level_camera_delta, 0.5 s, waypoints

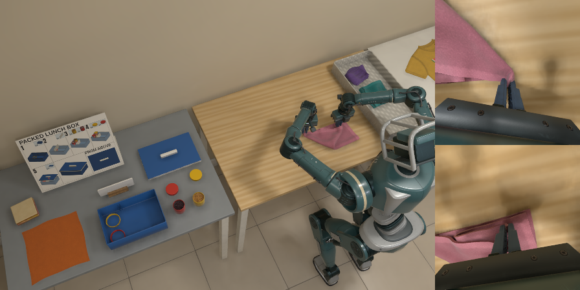R 637 1779 1239, 2 100 1, 93 -2 36, 5. L 450 1785 1200, 9 100 0, -100 9 -3, 6. Base. Camera 2601, -1 85 53, 100 1 0

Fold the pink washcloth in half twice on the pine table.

R500454517497522507495 L493455510493539502494 B500500500
